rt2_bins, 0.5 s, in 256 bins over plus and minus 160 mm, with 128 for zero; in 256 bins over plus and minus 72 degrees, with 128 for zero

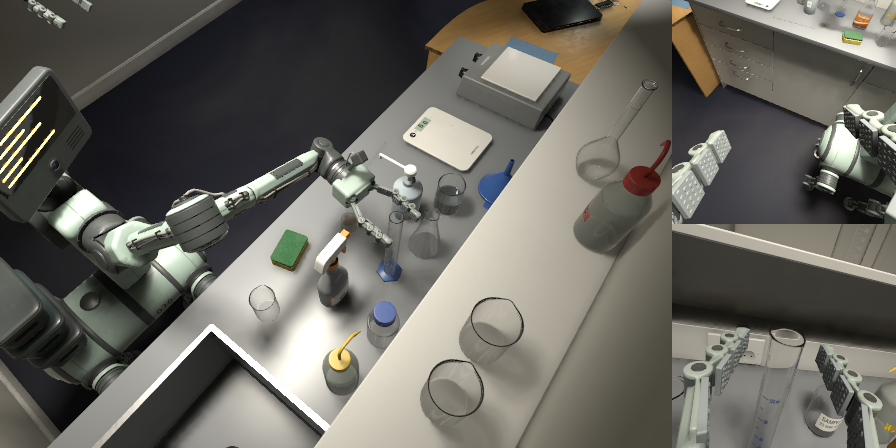R 460 -703 226, -14 -98 -11, -99 14 0, 75. L 431 313 333, 27 -75 -61, -83 -50 25, 116. Camera 25 -925 1010, 39 36 -85, 62 -78 -4

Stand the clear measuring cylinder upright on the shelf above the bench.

0 130 140 91 127 128 113 89 128 128 128 128 128 128 0
